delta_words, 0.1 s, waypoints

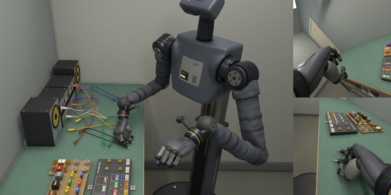R -72 933 1183, 41 88 -26, -53 0 -85, 2, tips 18 33 106, 19 57 107, 6 44 73, -10 40 65, -21 39 59. L 67 665 711, -44 82 -37, 62 58 53, 9, tips 18 -30 106, 18 -65 108, 7 -43 74, -10 -40 66, -21 -39 59. Base. Camera 929, 1 48 88, 100 -2 0

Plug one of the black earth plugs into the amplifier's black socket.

R left 3 up 22 away 3 tipaway 0 close 2t501515493i502485492m500500496r500500496l501501496 L left 1 ccw 1t499500500i500500500m500500499r500500499l500500500 B500500500
